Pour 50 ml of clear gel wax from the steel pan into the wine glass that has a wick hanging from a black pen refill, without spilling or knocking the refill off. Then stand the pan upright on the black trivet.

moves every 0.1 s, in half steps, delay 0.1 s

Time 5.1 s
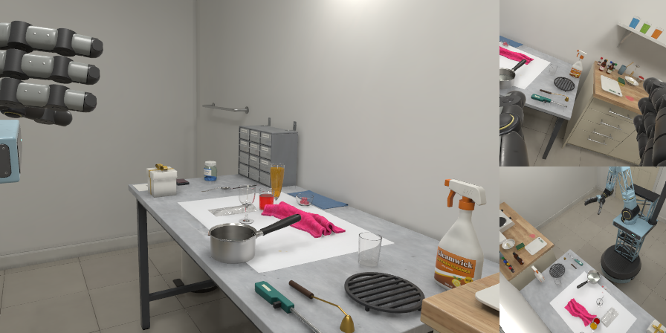C511 R445501371584522549554468422152t500408676i530590678m500590678r470590678e386379381

hold
Ri500503499r500503499
Ri500513494r500513494
Ri500520490r500520490
Ri500528482r500528482
Ri500522485r500522485
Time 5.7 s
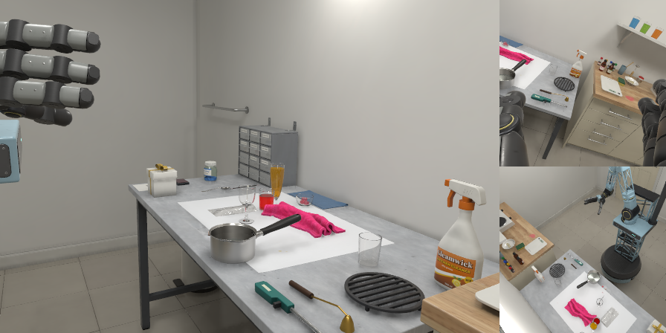C511 R445501371584522549554468422152t500408676i530605672m500590678r470605672e386379381

Ri500515489r500515489
Ri500508494r500508494
hold
hold
R503502506498496500500t500504500m500497500
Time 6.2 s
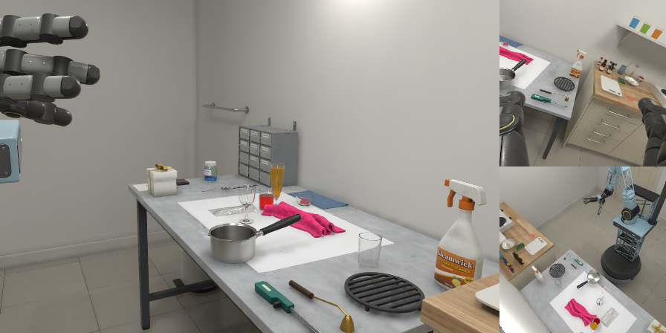C511 R445501371584522549554468422152t500407676i530625657m500590678r470625657e386379381

R509506517496492500500t500507500m500493500
R517516536494484499500t500510500m500490500
R527526557490472501500t500511500m500489500
R536532570488466501500t500510499m500490499
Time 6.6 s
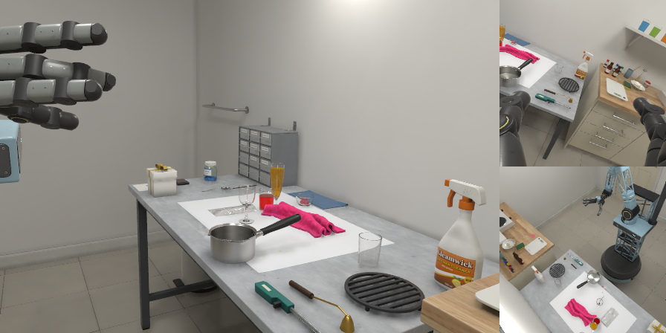C511 R448505378578524558563464431139t500417676i530625657m500580679r470625657e390380381

R537532574486464501500t500508499m500490499
R535532576486464499500t500506499m500490499
R535530576486464499500t500506500m500489500
R535532576486464501500t500507500m500489500
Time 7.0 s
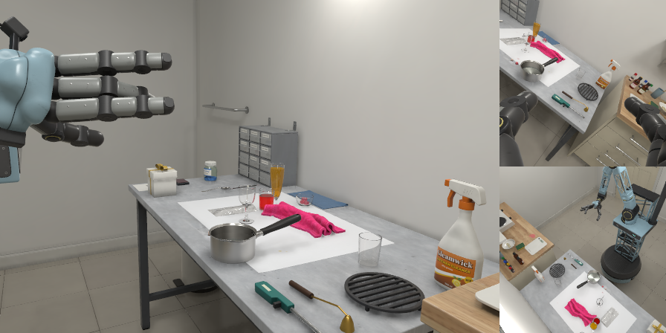C511 R455511394561530574578458453117t500426676i530625657m500567678r470625657e399382382

R535532574486464501500t500508500m500488500
R535532576486464501500t500508500m500488500
R537530574486464501500t500509500m500488500
R537530576486464501500t500509500m500488500
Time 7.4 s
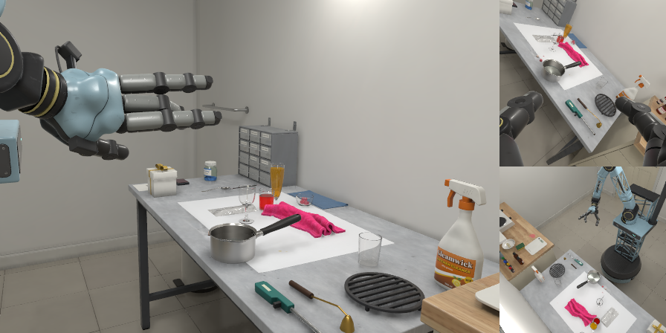C511 R462518408542537583586455477098t500433676i530625657m500555678r470625657e406383384

R535532576486464499500t500509500m500488500
R535532576486466499500t500509500m500488500
R535530576486466499500t500509500m500488500
R537530576484466499500t500509500m500495500
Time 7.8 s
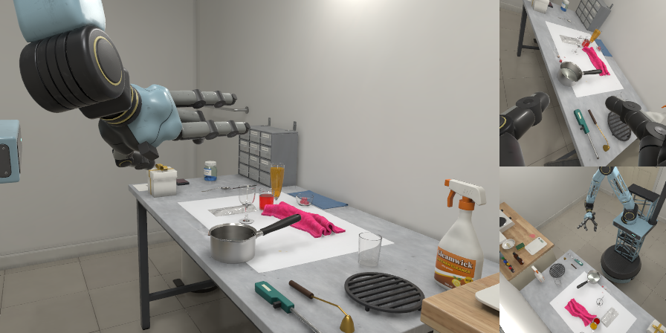C511 R470526426517546587588454508072t500444676i530625657m500539678r470625657e419387391

R537530578484464501500t500510500m500495500
R535532578486464501500t500511500m500497500
R537532578486464499500t500512500
R535532576486466499500t500512500m500498500
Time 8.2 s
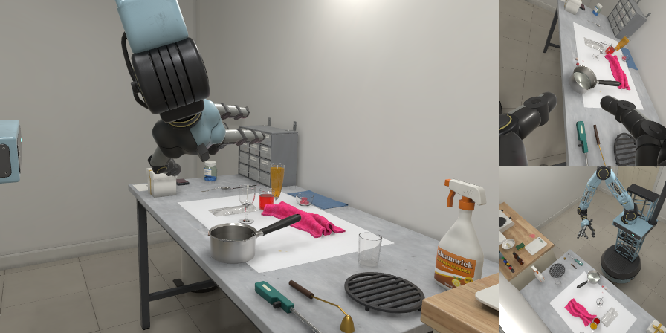C511 R478533442494555583582456536056t500455676i530625657m500534678r470625657e430391399

R535530578486466499500t500502499i500499501m500495499r500499501
R535530578486466499500t500509498i500496503m500483496r500496503
R537530580486464499500t500502500i500499500m500500501r500499500
R537532580486464499500t500502500i500501499m500501501r500501499
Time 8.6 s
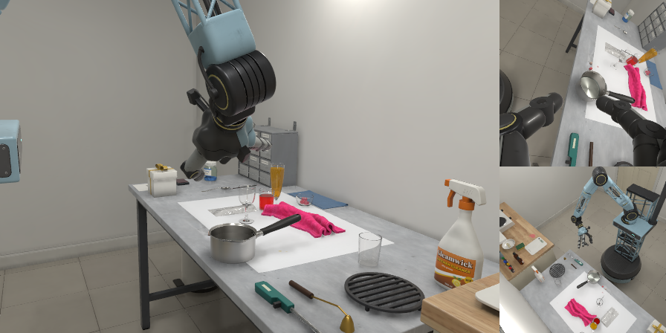C511 R484538456476562575572460557040t500462675i530622659m500525676r470622659e439395407

R537532580486464499500t500502501m500509502
R535532580486466499500
R535532580486466499500
R535532580486464499500t500501500
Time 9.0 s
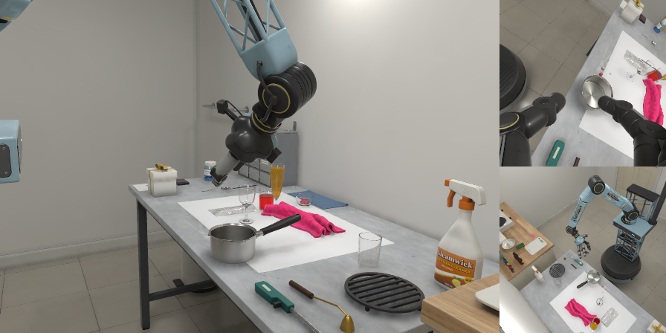C511 R491545473458569559554466577044t500464676i530625657m500532678r470625657e450403420

R535532580486464497500
R535532582486464497500e538552592
R535532582486464499500
R535534582486464499500
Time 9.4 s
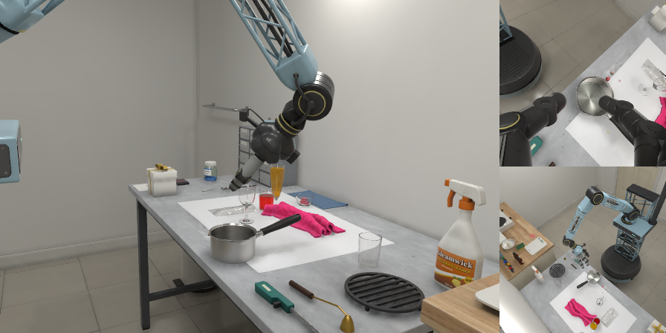C511 R499552489445574539531474592045t500465676i530625657m500533678r470625657e460414437

R535534580486464499500
R533534579486466499500
R533534581486466499500
R533534581486464499500
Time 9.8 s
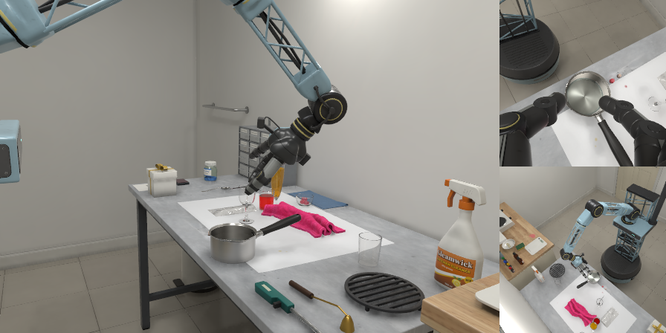C511 R507560508438577513503486599045t500465676i530625657m500533678r470625657e468434461

R533534579486464499500
R529532575488466499500
R528530567490470497500
R522522550492476497500
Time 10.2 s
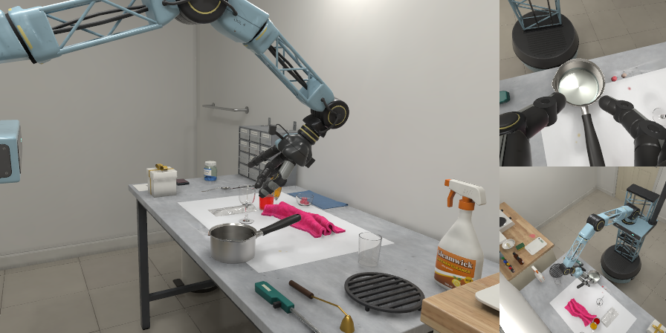C511 R513566521437578493481494598045t500465676i530625657m500533678r470625657e470449475

R513516533494484499500
R507508517
R502502504500498500500
R500498500
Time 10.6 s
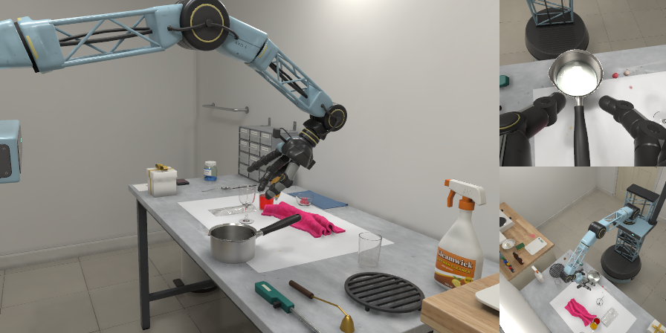C511 R516569527439577484471498596045t500465676i530625657m500533678r470625657e470462484

hold
hold
R500508500
R500518500500500502500
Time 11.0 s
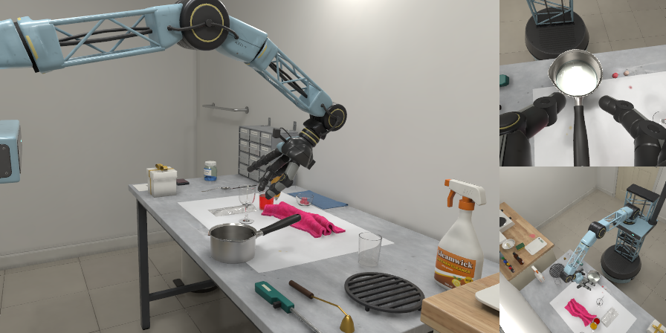C511 R516569528439578484471497596045t500465676i530625657m500533678r470625657e470462484

R502540500498498504500
R506564501497498506500
R506580501497500508500
R504584500497500508500
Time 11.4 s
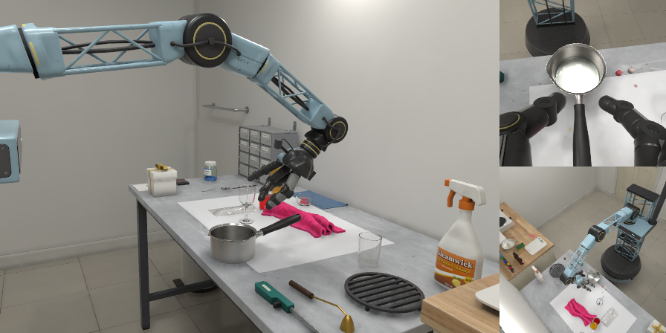C511 R516581528436575482470498596045t500465676i530625657m500533678r470625657e473477486

R500580500497500508500
R494572499499498508500
R492562495499498506500
R492550495498500504500
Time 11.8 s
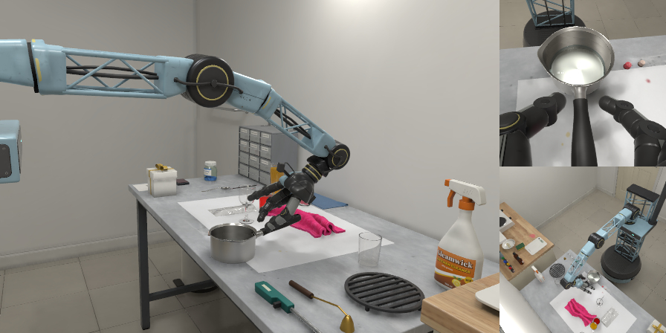C511 R516595528432571481470497595045t500465676i530625657m500533678r470625657e473493487

R492534495
R494524497500500502500
R498510498
hold
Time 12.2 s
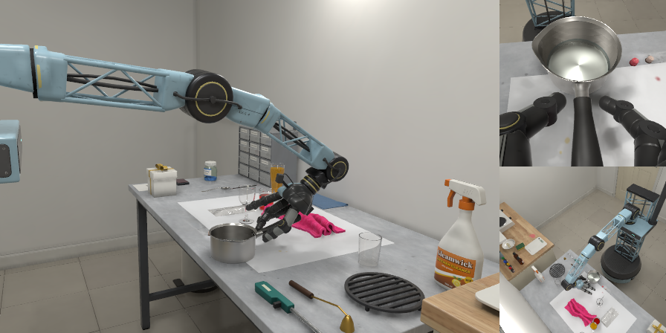C511 R514602527431569480470497595045t500465676i530625657m500533678r470625657e473502487

hold
hold
R500500500
Rt500504500m500497500
Rt500505500m500495500
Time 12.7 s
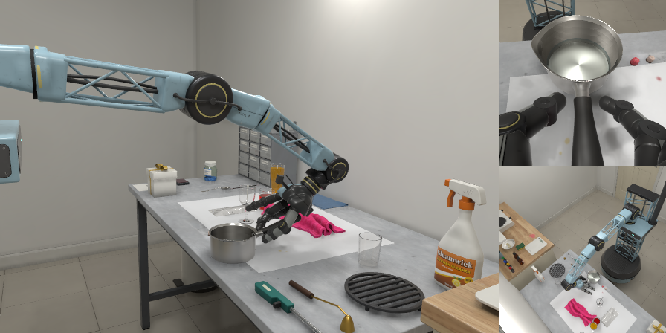C511 R514602527431569480470497595045t500465676i530625657m500533678r470625657e473503487

Rt500505500
Rt500505500m500495500
Rt500505500m500495500
Rt500505500
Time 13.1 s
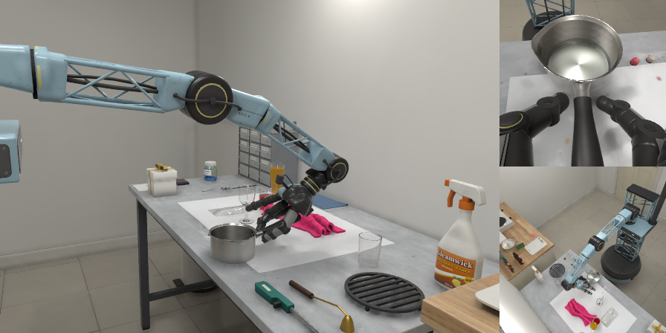C511 R514602527431570480470497595035t500470676i530625657m500528678r470625657e473503487

Rt500505500m500495500
Rt500505500m500496500
Rt500505500m500496500
Rt500500501m500495500
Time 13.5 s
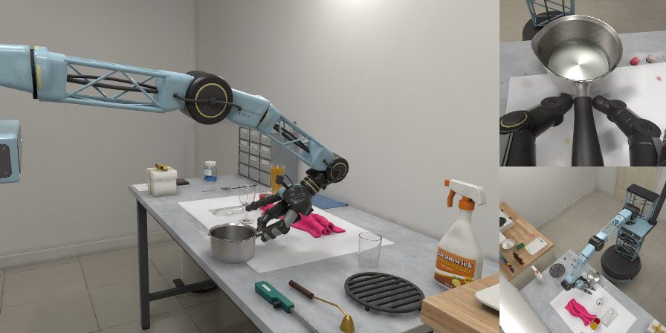C511 R514602527431570480470497595024t500475676i530625657m500523678r470625657e473503487

Rt500501500m500499500
Rt500510496i500496503m500486494r500496503
Rt500519492i500493506m500474488r500493506
Rt500524489i500493506m500466483r500493506
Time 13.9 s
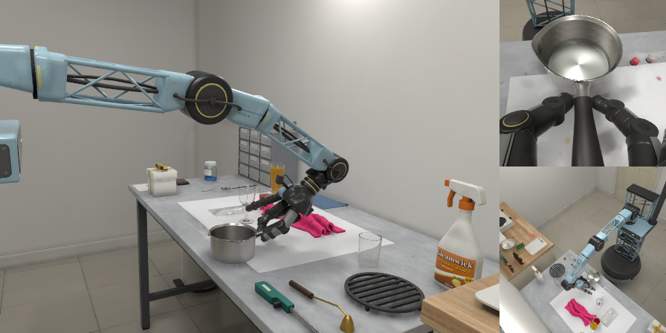C511 R514602527431569480470497595020t500477676i530623659m500520677r470623659e473503487

R500496500i500492506r500492506
R496488498i500492506r500492506
R494480497i500492506r500492506
R492478495i500492505r500492505
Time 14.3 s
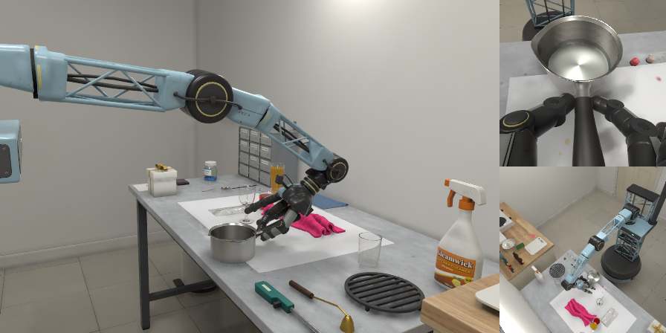C511 R514601527431570480470497595018t500478675i530614666m500519677r470614666e473499487

R494474497502500502500i500492505r500492505
R496468498i500492505r500492505
R498458500i500492505r500492505
R498452500i500492504r500492504
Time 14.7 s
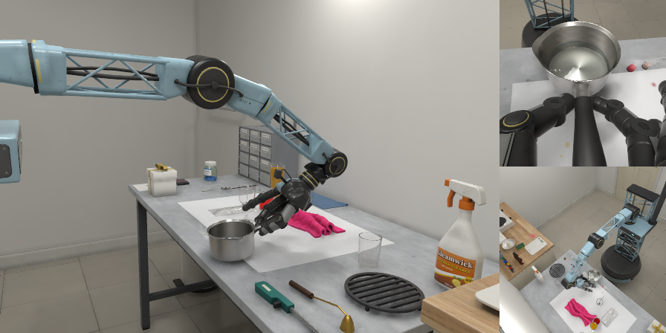C511 R513596526431570481470496595018t500478675i530605671m500519677r470605671e474493486

R500450500
R502450498e493468505
R500458500i500497501r500496501e495478506
R498468502
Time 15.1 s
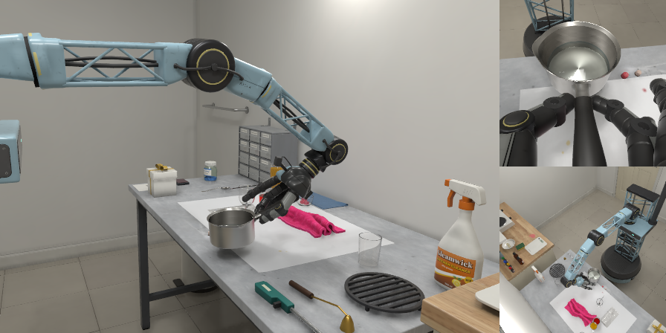C511 R513586526431570481470496595018t500478675i530597675m500519677r470597675e473481486

R498484498
hold
R500494500
hold
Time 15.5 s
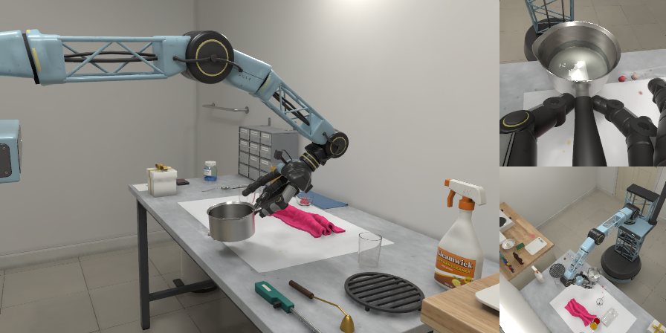C511 R513583526431570481470496595018t500478675i530595676m500519677r470594676e473480486

R500496500498500504500
hold
R500498500498498504500
R496494500498494504500
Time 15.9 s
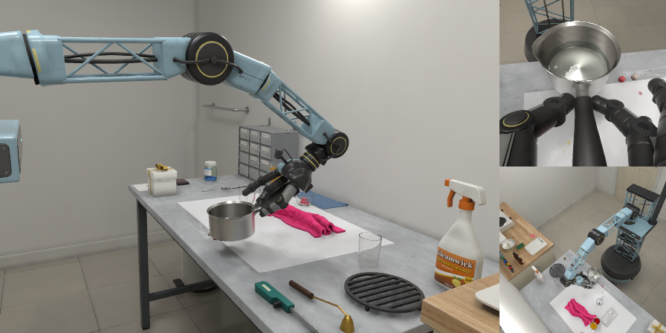C511 R513583526431569481470497595018t500478675i530595676m500519677r470594676e473481486

R494490501498488504500
R490484503498476504500
R488480503497466506500
R484478505497462506500
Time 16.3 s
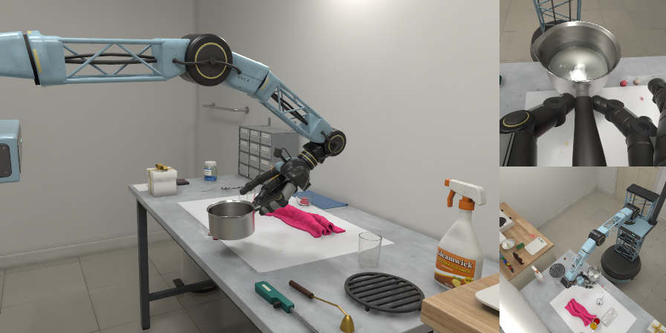C511 R512582526432569474461497592018t500478675i530595676m500519677r470594676e471481489

R484480503497462506500
R484480503496462504500
R486480503496462504500
R484480505496462504500
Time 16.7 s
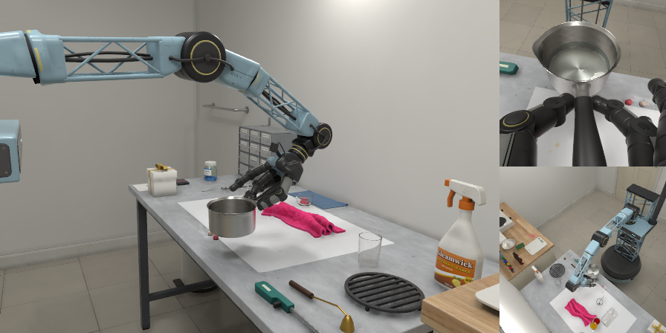C511 R509578526440567456438496578018t500478675i530595676m500519677r470594676e467479496

R484484505496462504500
R486484505496462504500
R486486505494462503500
R486486503494462501500
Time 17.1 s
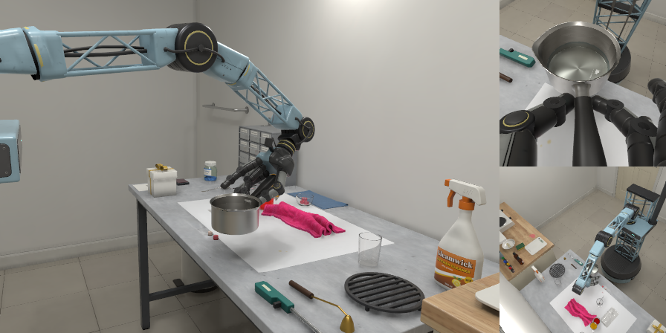C511 R506575527454566440419496558018t500478675i530595676m500519677r470594676e461473503

R484486505496460502500
R486486505496462502500
R486488505496462502500
R488490505498462502500
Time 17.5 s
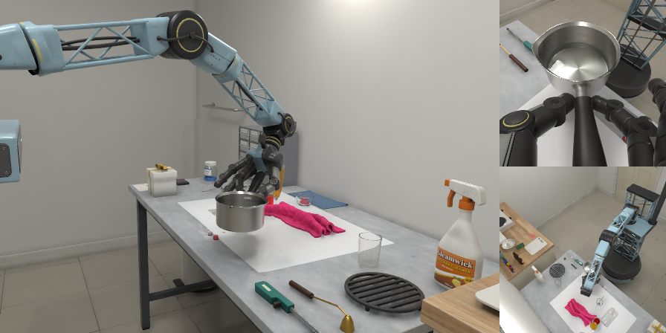C511 R504573528472564429406496534018t500478675i530595676m500519677r470594676e454465509

R488490505498462500500
R489490505498462500500
R489492505498462500500
R489492505498462500500
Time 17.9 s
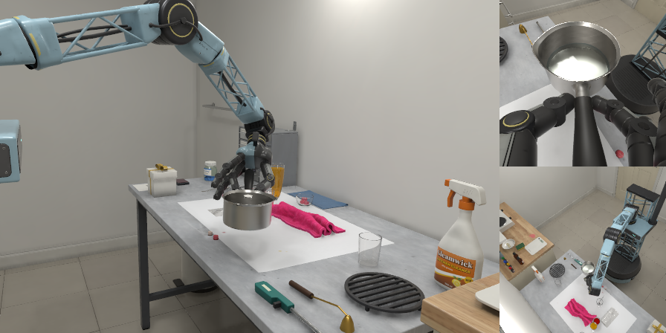C511 R502571529492564423400496507018t500478675i530595676m500519677r470594676e447456512

R489492505498462500500
R489492507498462500500
R489494507498462498500e456460516
R491494507498462498500
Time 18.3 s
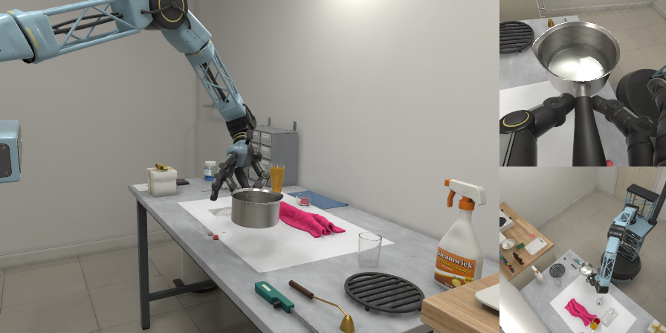C511 R500570530516564425403496475018t500478675i530595676m500519677r470594676e438444515

R493492507498462500500
R495494508496464500500
R495496508496464500500
R495496510498462500500
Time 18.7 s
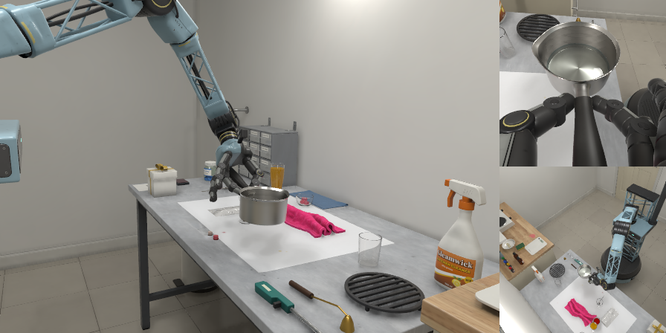C511 R500570532534564431412495453018t500478675i530595676m500519677r470594676e433439516

R497496508498462500500
R497496508498462500500
R497498510498462498500
R497496510498462498500
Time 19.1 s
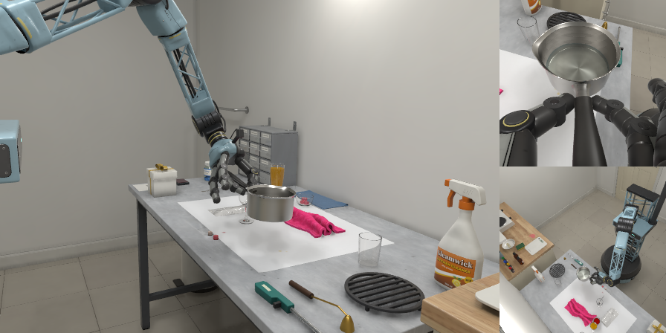C511 R500570534551564442428494431018t500478675i530595676m500519677r470594676e427432516

R497496510496462500500
R497496508496464500500
R497496508496464498500
R495496510496462498500
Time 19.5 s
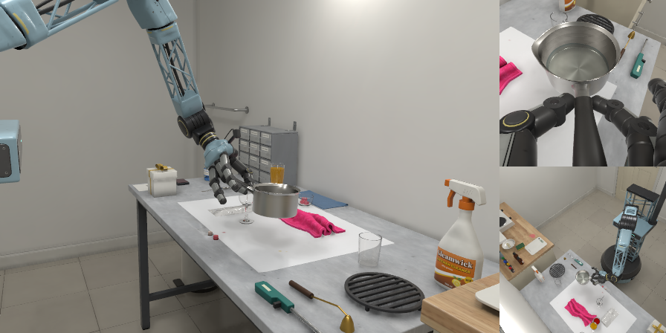C511 R500570536564564457450493414018t500478675i530595676m500519677r470594676e422426515

R495496510494462497500
R497496510494464497500
R497498510492464497500
R497496510490462495500
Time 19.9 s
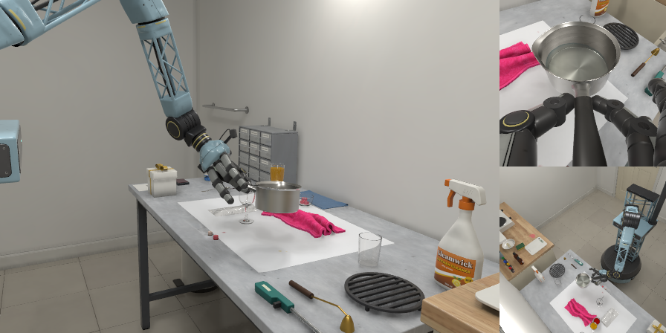C511 R499570539574563476478489403018t500478675i530595676m500519677r470594676e416422515

R497496510490462495500
R495496510490464495500
R495496510490464495500
R495498510490464495500
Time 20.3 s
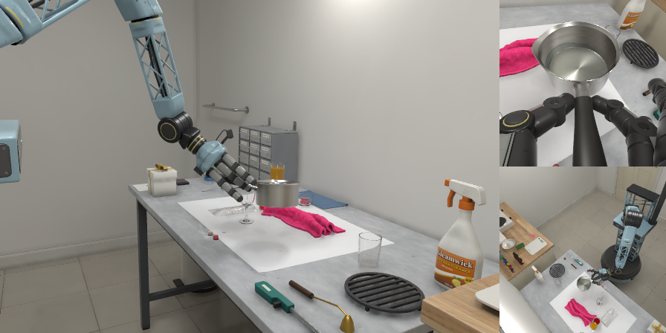C511 R499570542579561491502483402018t500478675i530595676m500519677r470594676e414420515

R497496510492464495500
R497498510492464495500
R497496510492466495500
R497496508492470497500
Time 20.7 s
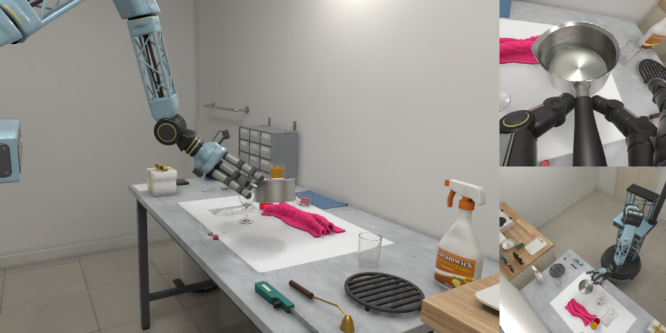C511 R498570544580560507527475407018t500478675i530595676m500519677r470594676e414419514

R497496506494476497500
R500496504498484496500
R500498502500492496500
R500498500500496498500
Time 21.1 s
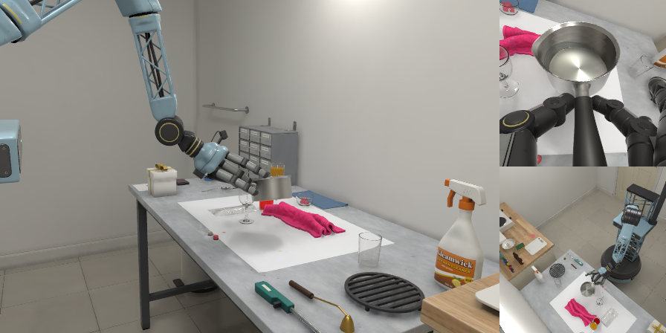C511 R498570546578560518543471415018t500478675i530595676m500519677r470594676e416418512

R498496500502498496500
hold
hold
R495494508499500494500
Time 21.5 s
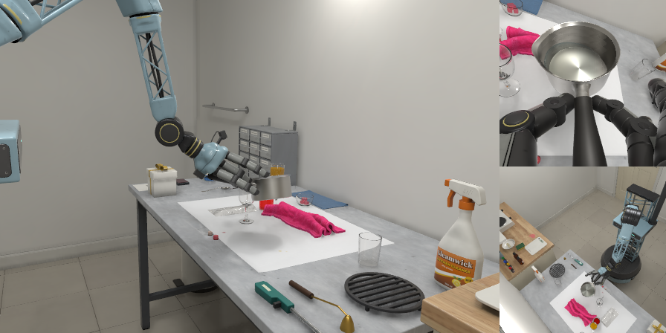C511 R498570546578559520544470416018t500478675i530595676m500519677r470594676e416418512

R488492517495500489500
R477486536489500487500
R470484547483502484500
R469486549480502482500
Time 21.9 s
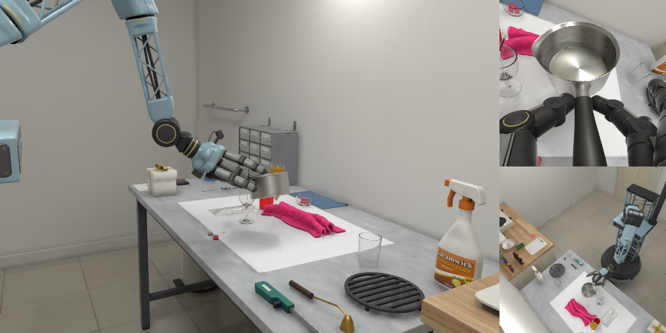C511 R496569550580557518543464417018t500478675i530595676m500519677r470594676e411419516

R472492544478502480500
R479496534482500482500
R482498524485500487500
R489500513491500491500
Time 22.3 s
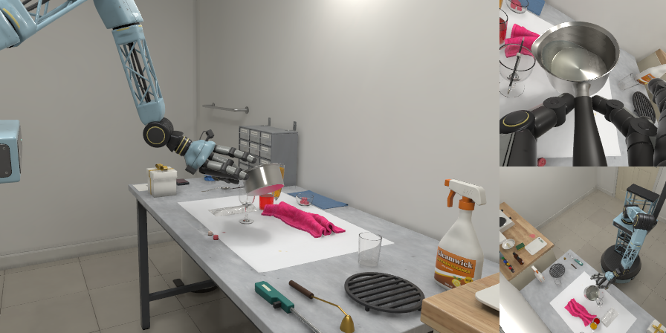C511 R490567559586550509538448424018t500478675i530595676m500519677r470594676e398424526

R493498509495500491500
R496498502
hold
hold
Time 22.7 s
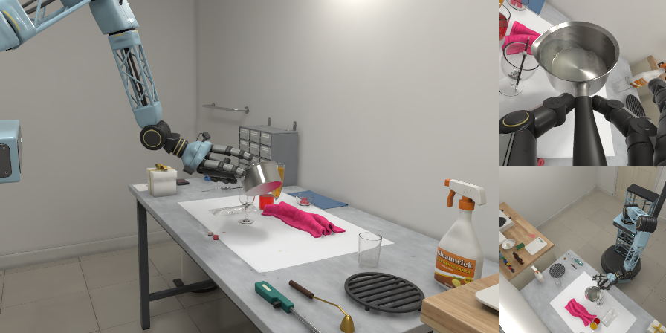C511 R489568561588547506536442427018t500478675i530595676m500519677r470594676e395427529

hold
hold
hold
hold
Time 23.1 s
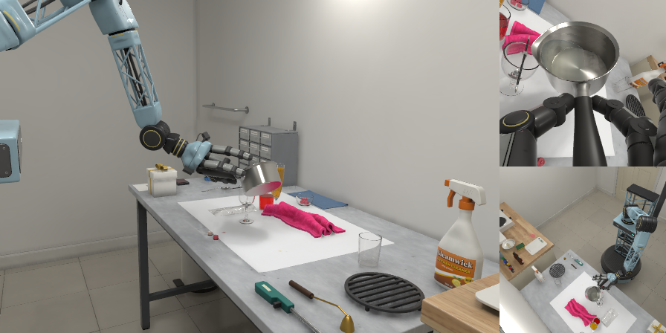C511 R489568561588547506536442427018t500478675i530595676m500519677r470594676e395427529

hold
hold
hold
hold
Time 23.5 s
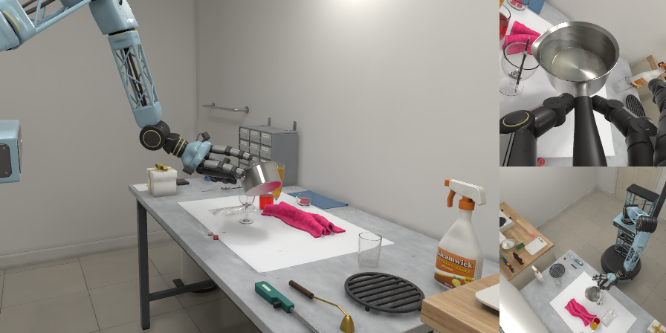C511 R489568561588547506536442427018t500478675i530595676m500519677r470594676e395427529

hold
R498498500499500494500
R498496502493500491500
R496496504491500491500
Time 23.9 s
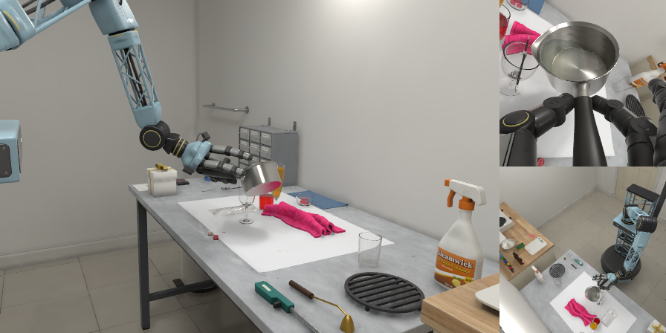C511 R489568561589546506535441427018t500478675i530595676m500519677r470594676e394428529

R498494504493502491500
R498496502495502491500
R498496502495500491500
R498496502495500491500
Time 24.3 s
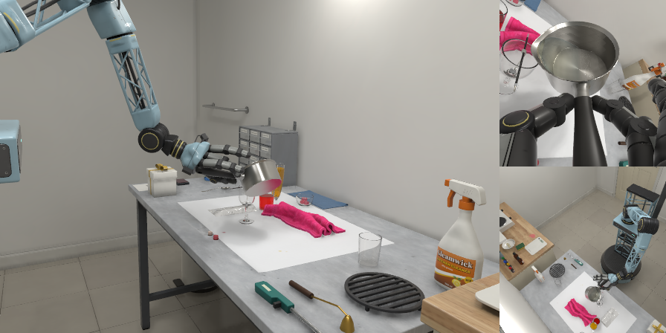C511 R488567562591542502532435432018t500478675i530595676m500519677r470594676e391431532

R498496500497500494500
R498498500498500496500
hold
R500496500500500496500
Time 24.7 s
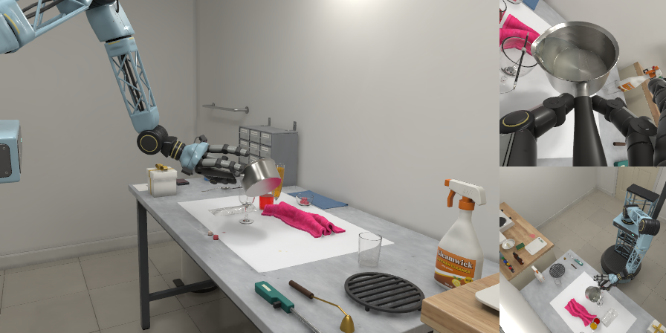C511 R488567562592540501531432434018t500478675i530595676m500519677r470594676e391432533

hold
hold
hold
R498496500
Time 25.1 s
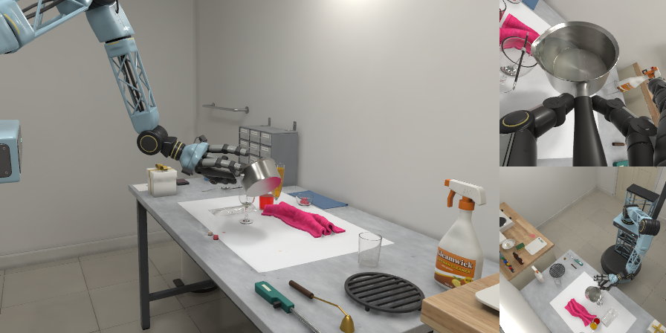C511 R488567562592540501530431434018t500478675i530595676m500519677r470594676e390432533

R498496500500500496500
R498496502498500496500
hold
R500498500500500496500
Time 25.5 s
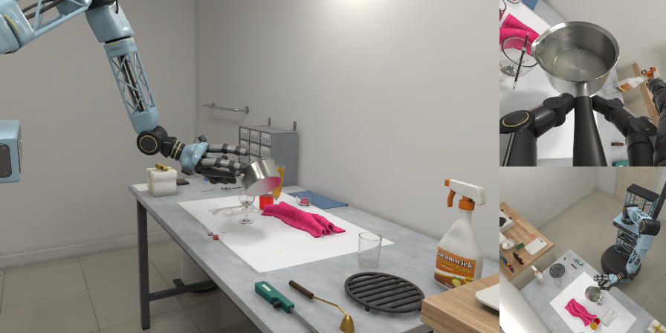C511 R488567562592539501530430435018t500478675i530595676m500519677r470594676e390432533

R498498498500500496500
hold
R498496500500500496500
hold
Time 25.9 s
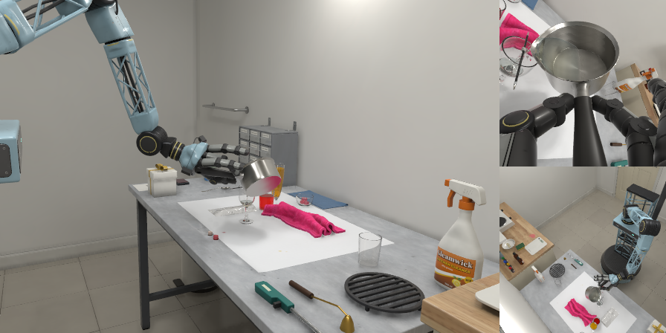C511 R488567562592539500530430435018t500478675i530595676m500519677r470594676e390433534

hold
hold
hold
R500498500500500498500
